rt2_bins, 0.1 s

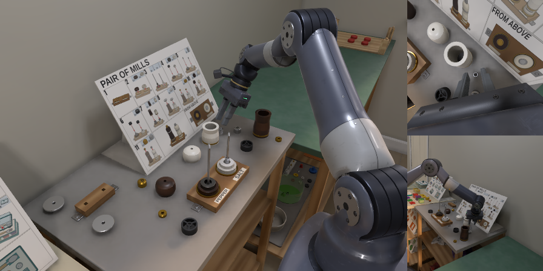R 553 -322 58, 22 40 -89, 87 -50 0, 29. Base. Camera 95 489 648, 45 -68 -58, -83 -55 1

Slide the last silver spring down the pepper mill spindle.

0 127 128 123 128 128 128 189 128 128 128
